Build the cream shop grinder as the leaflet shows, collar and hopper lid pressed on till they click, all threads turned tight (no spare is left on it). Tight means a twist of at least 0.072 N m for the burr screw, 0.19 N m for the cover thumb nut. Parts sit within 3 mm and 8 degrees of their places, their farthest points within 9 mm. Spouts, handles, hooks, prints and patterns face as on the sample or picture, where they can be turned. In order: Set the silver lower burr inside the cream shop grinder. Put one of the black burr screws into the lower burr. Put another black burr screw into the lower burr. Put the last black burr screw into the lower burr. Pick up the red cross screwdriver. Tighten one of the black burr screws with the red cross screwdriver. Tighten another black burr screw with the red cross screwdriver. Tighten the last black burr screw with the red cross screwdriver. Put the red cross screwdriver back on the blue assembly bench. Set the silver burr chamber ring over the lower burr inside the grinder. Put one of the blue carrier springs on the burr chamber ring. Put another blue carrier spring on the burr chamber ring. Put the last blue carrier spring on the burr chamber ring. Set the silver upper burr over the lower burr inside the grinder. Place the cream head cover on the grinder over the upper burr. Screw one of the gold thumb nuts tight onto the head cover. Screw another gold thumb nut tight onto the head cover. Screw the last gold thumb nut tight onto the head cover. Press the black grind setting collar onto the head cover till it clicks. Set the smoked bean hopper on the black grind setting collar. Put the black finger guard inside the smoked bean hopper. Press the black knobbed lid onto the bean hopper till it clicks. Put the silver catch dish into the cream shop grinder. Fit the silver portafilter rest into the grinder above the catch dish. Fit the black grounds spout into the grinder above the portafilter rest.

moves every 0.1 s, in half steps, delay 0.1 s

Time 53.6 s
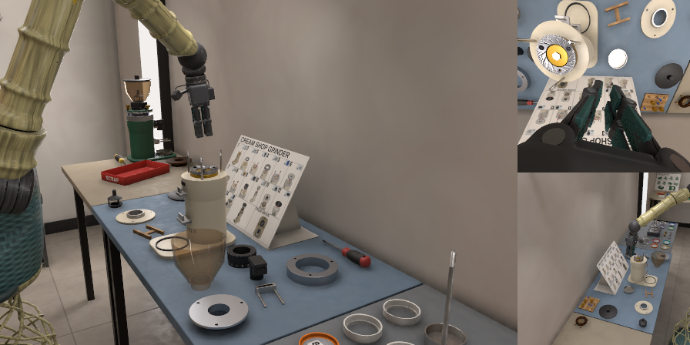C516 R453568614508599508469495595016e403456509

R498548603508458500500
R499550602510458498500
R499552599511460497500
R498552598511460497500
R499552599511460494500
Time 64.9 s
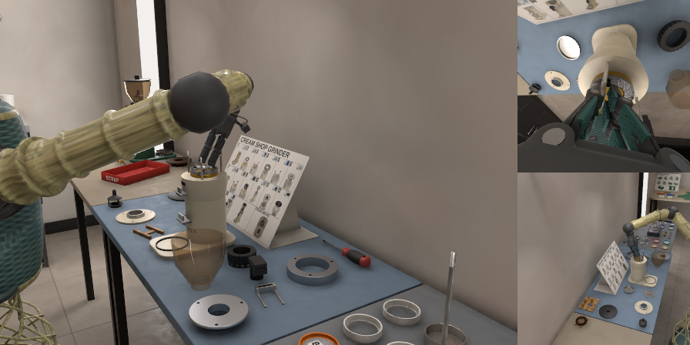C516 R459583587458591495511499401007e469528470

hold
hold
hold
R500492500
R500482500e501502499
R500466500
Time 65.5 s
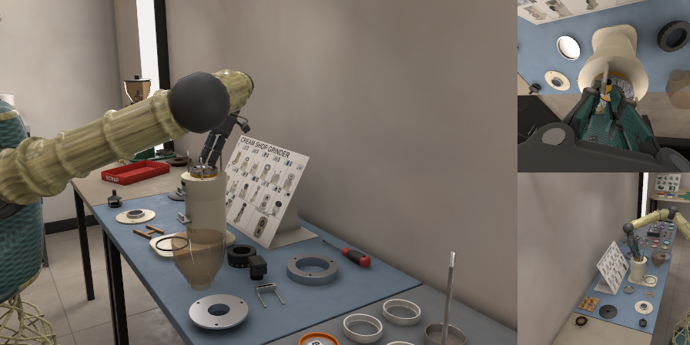C516 R459583587458591495511499401016e469528470

R500454500
R499450501
R499452501
R499464501
R499478501
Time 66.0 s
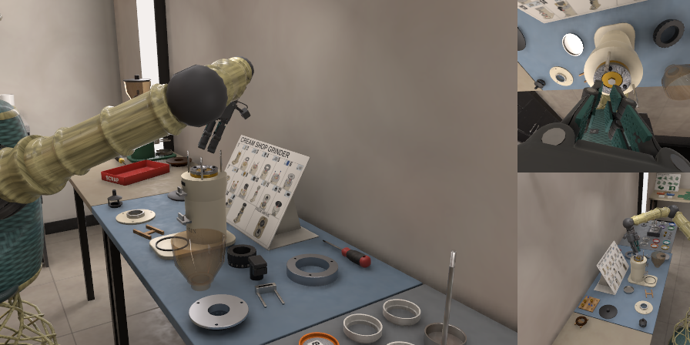C516 R459573587458591495511500401016e468524470

R499490501
hold
hold
R497484500
R499470501
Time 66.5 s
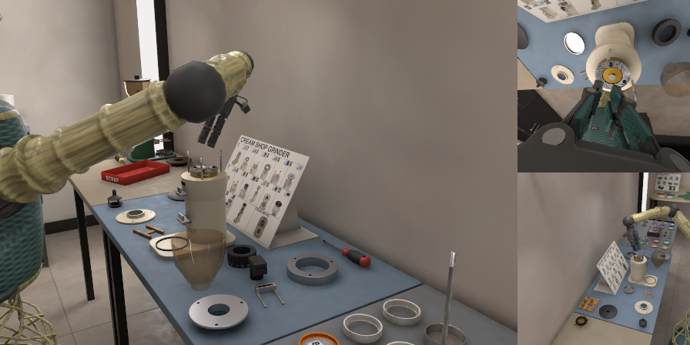C516 R459569587458591495511499401016e467523471

R499464501
R500468500
R499482499
hold
R499500501
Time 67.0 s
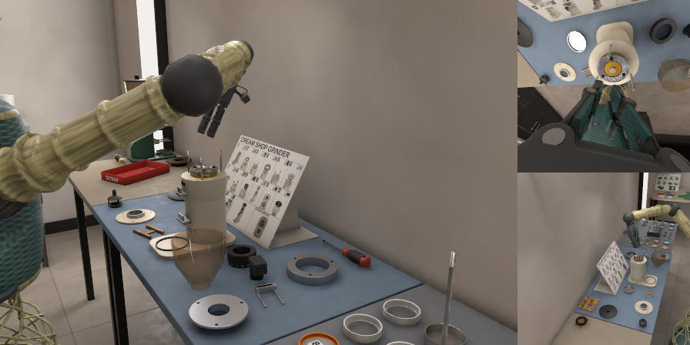C516 R459561587458591495511500401016e466520471

hold
B500500499
B500500489
B500500472
R500498494 B500500457
B500500448
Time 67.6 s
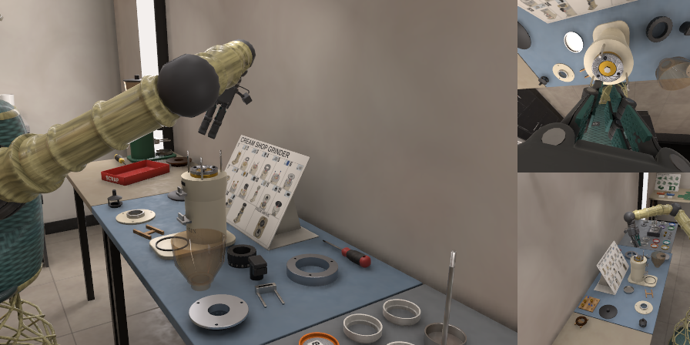C516 R461561581458591496507499400016e464520465

B500500449
B500500459
B500500477
R500500506500500500500
hold
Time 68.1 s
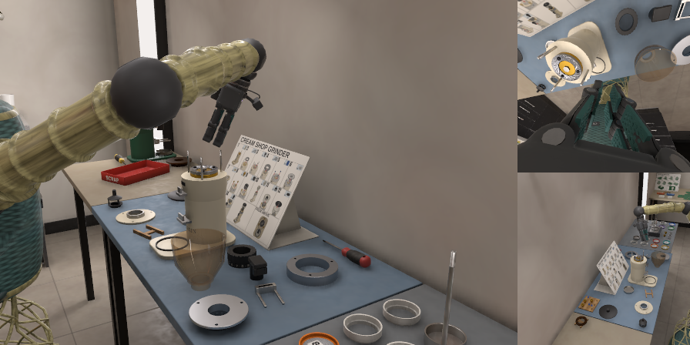C516 R467561554458591504491500400016e451520439

R499500504
hold
hold
hold
R508506500497512500500
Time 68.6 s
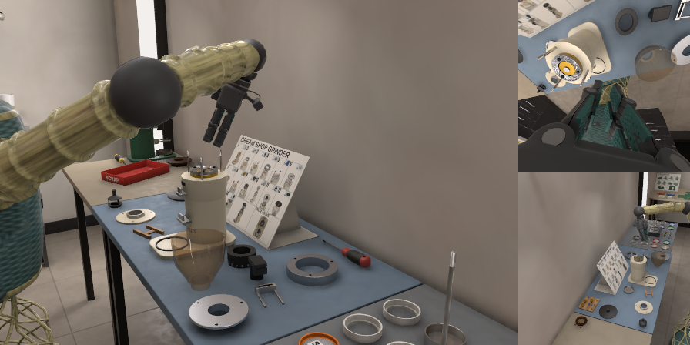C516 R467561555458591504491500400016e451520440

R523514499493526502503
R539526495489544503500
R552536493482560505503
R558540493480570507500
R561542496480574507500e500506494
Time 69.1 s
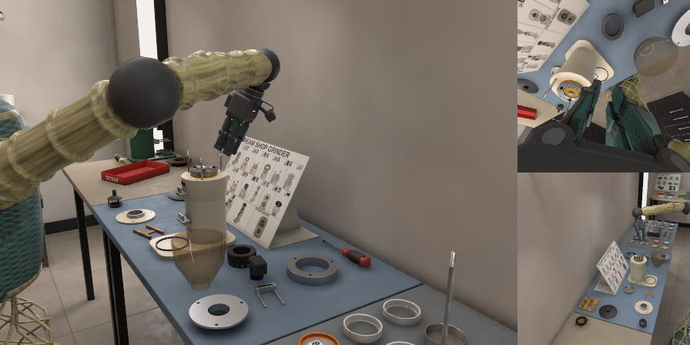C516 R477568554457590510453488412020e451520439

R561544493481574509500e503508497
R562544491479574511504e503504500
R561542493479572514500
R559542494481572515500
R562542494480572517500
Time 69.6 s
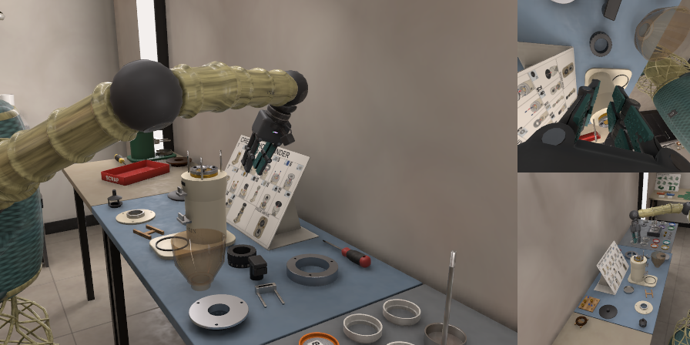C516 R495580552458588522412466468024e452521439

R563542493481574518504
R561544493481574521500e509508511
R559542492481570521500e511510515
R561542493481570524500e511506521
R561542496481570526506e514508523
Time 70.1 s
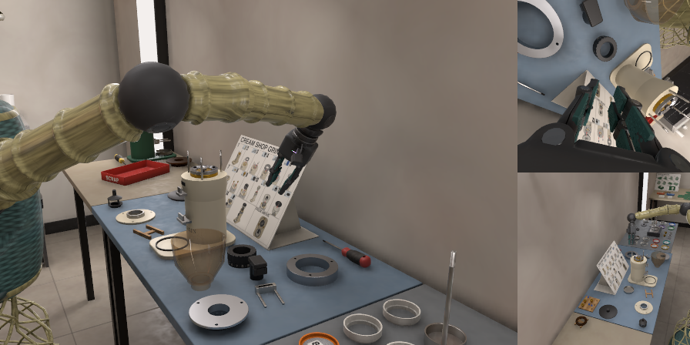C516 R512592549460585534422449537028e454522443

R561542493481570526500
R563544493483570528500
R561544493483568531500
R562544494483568533504
R562542494483568533500e520524532
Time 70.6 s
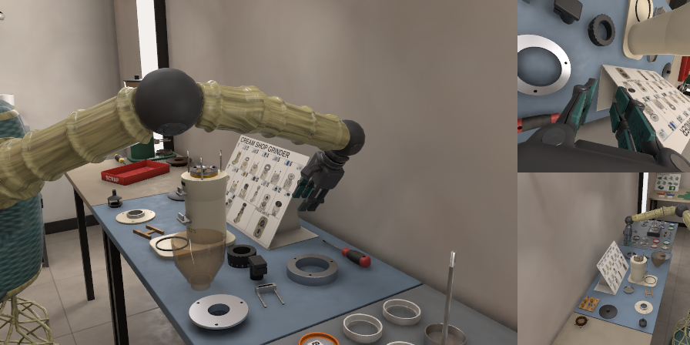C516 R530605548462581545480445581037e458525451

R561542493485568535500
R561544493485566538500
R562544494483564539504
R562544494485564540500
R559542494486562542500
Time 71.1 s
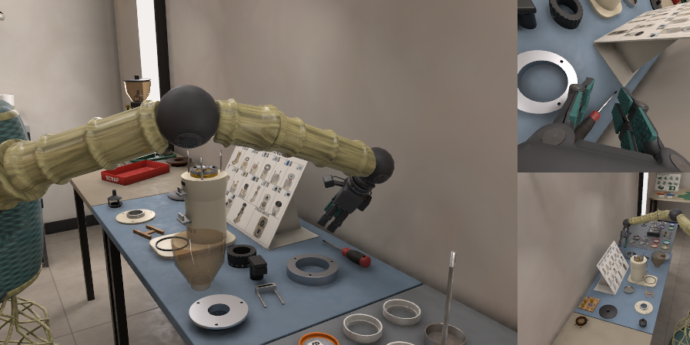C516 R548617546466576555551466579042e464533462

R558540493488560540500
R554538495489556539504
R541528497492542530500
R525518499494526519500
R511508499498514509500
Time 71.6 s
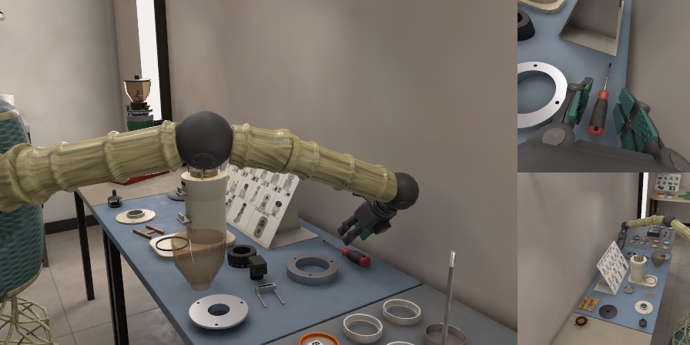C516 R562627544469571564589498546046e470546473

R501500501500504503500
hold
hold
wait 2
R499498499
R497498497
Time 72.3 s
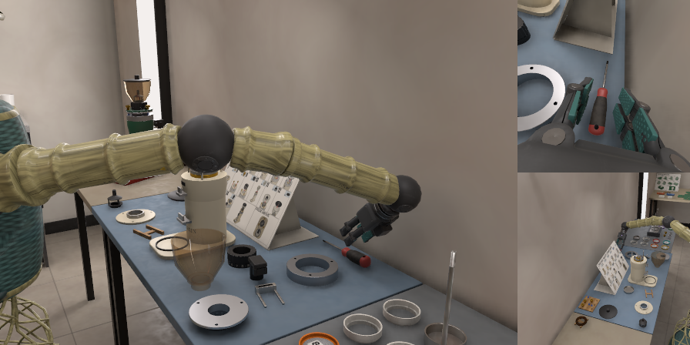C516 R563627544469570564590500543046e471548474

hold
R500498500
hold
hold
R499504501500498500500
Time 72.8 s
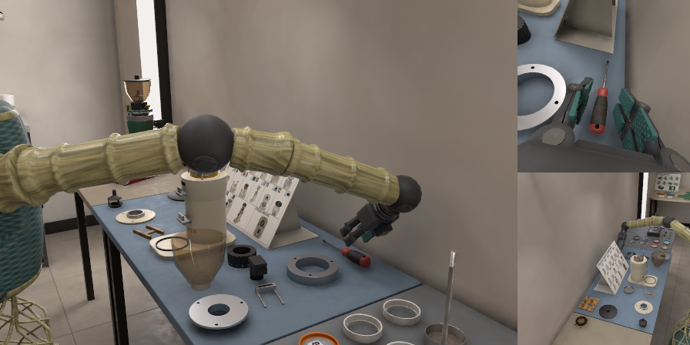C516 R563627543469570564590500543046e471548474

R503512503500496500500
R507524504499494499500
R507532504499494499500
R503532503500494500500
R501530501
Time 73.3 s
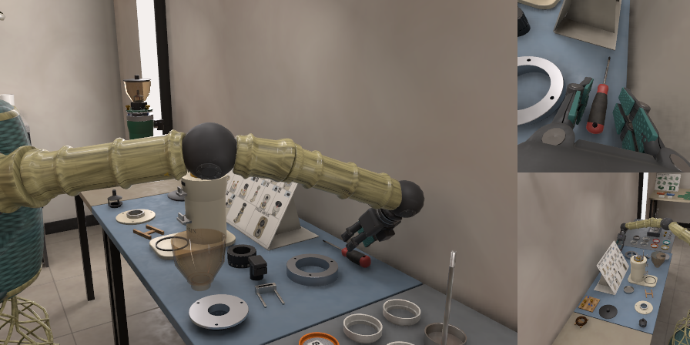C516 R564632544467570563588500547046e472554478

R500530503
R499526501
R499518501
R500510500
hold
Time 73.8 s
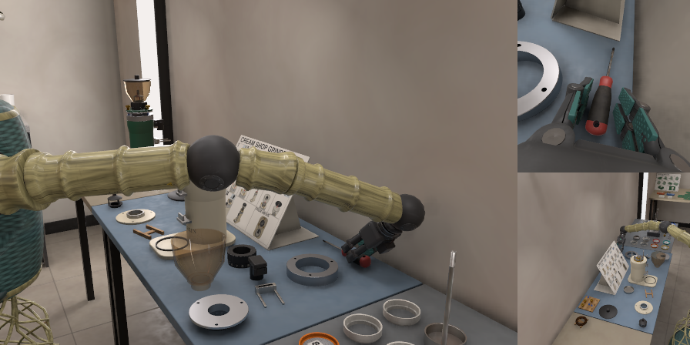C516 R564640544466570562588500548046e473560481

hold
R499498501500500500460
R499500501500500500460
R499500501500500500460
R499498501500500500490
